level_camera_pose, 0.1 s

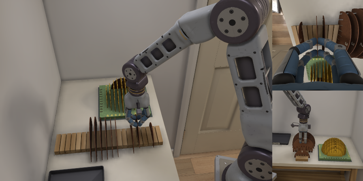R 5 746 714, 1 100 0, -99 1 -12, 0, tips 18 -7 146, 18 6 146, -18 6 146, -18 -7 146. Base. Camera 854, 0 64 77, 100 0 0
R501686428501600500401501488000t500500500i500500500m500500500r500500500 B500500500

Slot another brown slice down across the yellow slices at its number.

R501683428501600500400501493000t500510495i500485493m500486493r500515492
